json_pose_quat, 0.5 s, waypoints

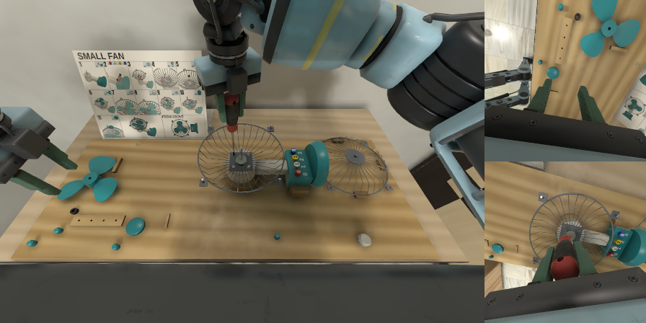R 521 26 256, 1 1 -100, 44 -90 0, 32. L 370 352 227, -1 0 -100, 100 -1 -1, 46. Base. Head 0 55. Camera 201 0 516, 58 0 -82, 0 -100 0
{"right": {"position": [0.521, 0.026, 0.256], "rotation": [0.003, -0.974, -0.228, -0.007], "gripper": 0.032}, "left": {"position": [0.370, 0.352, 0.227], "rotation": [0.002, -0.709, -0.705, 0.001], "gripper": 0.046}, "base": [0.000, 0.000, 0.000], "head": [0.001, 0.954]}

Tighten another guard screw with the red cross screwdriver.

{"right": {"position": [0.521, 0.023, 0.253], "rotation": [0.000, -0.940, 0.341, -0.003], "gripper": 0.000}}
